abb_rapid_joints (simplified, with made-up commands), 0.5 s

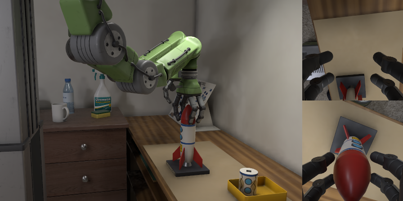R joints -44 23 24 64 123 143 52, 450 157 988, 0 0 -100, -43 90 0, 51, tips 19 -33 147, 18 34 147, -18 33 147, -18 -33 146. L joints 26 -2 51 69 75 -165 -135, 467 389 1018, -1 0 -100, 100 -7 -1, 58, tips 19 37 146, 18 -37 146, -18 -36 146, -18 37 146. Torso joints 825. Base. Camera 130 -917 1248, 16 97 -17, 99 -16 0
T_ROB_R: MoveAbsJ [-43.9,22.5,24.0,64.3,123.2,143.5,52.0], v10, fine, tool0;
T_ROB_R: g_MoveTo 50.6;
T_ROB_R: Set_thumb [18.8,-33.1,146.7];
T_ROB_R: Set_index [18.4,33.5,146.8];
T_ROB_R: Set_middle [-18.4,33.2,146.7];
T_ROB_R: Set_ring [-18.4,-33.2,146.3];
T_ROB_L: MoveAbsJ [26.2,-2.0,51.0,69.0,75.4,-165.2,-134.9], v10, fine, tool0;
T_ROB_L: g_MoveTo 57.7;
T_ROB_L: Set_thumb [18.8,37.0,146.2];
T_ROB_L: Set_index [18.4,-36.7,146.4];
T_ROB_L: Set_middle [-18.4,-36.3,146.4];
T_ROB_L: Set_ring [-18.4,36.5,146.3];
Set_torso [824.8];
Set_base [0.0,0.0,0.0];

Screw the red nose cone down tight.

T_ROB_R: MoveAbsJ [-43.9,18.9,33.1,56.7,126.3,139.5,-7.9], v80, fine, tool0;
T_ROB_R: g_MoveTo 51.3;
T_ROB_R: Set_thumb [18.8,-33.3,146.7];
T_ROB_R: Set_index [18.4,33.8,146.8];
T_ROB_R: Set_middle [-18.4,33.7,146.8];
T_ROB_R: Set_ring [-18.4,-32.9,146.3];
T_ROB_L: g_MoveTo 58.2;
T_ROB_L: Set_thumb [18.4,37.6,146.2];
T_ROB_L: Set_index [18.4,-37.5,146.4];
T_ROB_L: Set_middle [-18.4,-37.1,146.4];
T_ROB_L: Set_ring [-18.4,37.3,146.4];
Set_base [0.1,0.0,0.0];
